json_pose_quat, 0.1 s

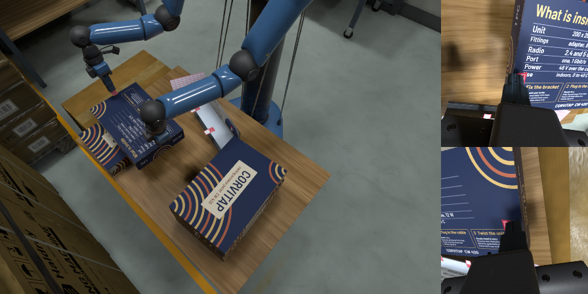R 491 -368 829, 5 23 -97, -17 -96 -24, 0. L 561 -32 826, -6 -21 -98, -23 -95 22, 0. Base. Camera 850 471 1694, -40 -31 -86, -59 80 -1
{"right": {"position": [0.491, -0.368, 0.829], "rotation": [0.119, -0.989, 0.086, -0.015], "gripper": 0.000}, "left": {"position": [0.561, -0.032, 0.826], "rotation": [0.110, 0.987, -0.120, -0.018], "gripper": 0.000}, "base": [0.000, 0.000, 0.000]}

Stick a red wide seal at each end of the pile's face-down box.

{"right": {"position": [0.492, -0.376, 0.826], "rotation": [0.112, -0.989, 0.100, -0.015]}, "left": {"position": [0.565, -0.035, 0.824], "rotation": [0.114, 0.988, -0.100, -0.014]}}
